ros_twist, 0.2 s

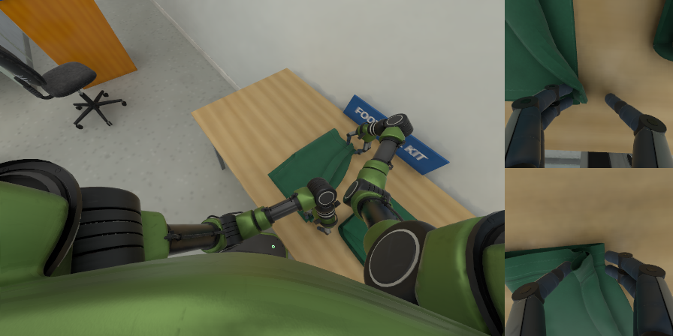R 647 -467 38, 0 -1 -100, -76 -65 0, 46, tips 0 -32 145, 12 31 147, -12 31 147. L 244 -245 24, 0 -1 -100, -77 -64 0, 46, tips 0 32 145, 12 -31 147, -12 -31 147. Base. Camera 96 4 773, 45 5 -89, 11 -99 0

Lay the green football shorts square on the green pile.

right_twist: {linear: {x: -0.012, y: -0.010, z: 0.001}, angular: {x: 0.00, y: 0.00, z: 0.00}}
right_gripper: {position: 0.044}
right_thumb: {thumb_x: 0.000, thumb_y: 0.000, thumb_z: 0.000}
right_index: {index_x: 0.000, index_y: 0.000, index_z: 0.000}
right_middle: {middle_x: 0.000, middle_y: -0.005, middle_z: 0.000}
left_twist: {linear: {x: 0.000, y: 0.000, z: 0.000}, angular: {x: 0.00, y: 0.00, z: 0.00}}
left_gripper: {position: 0.046}
left_thumb: {thumb_x: 0.000, thumb_y: 0.000, thumb_z: 0.000}
left_index: {index_x: 0.000, index_y: 0.000, index_z: 0.000}
left_middle: {middle_x: 0.000, middle_y: 0.000, middle_z: 0.000}
cmd_vel: {linear: {x: 0.000, y: 0.000}, angular: {z: 0.00}}
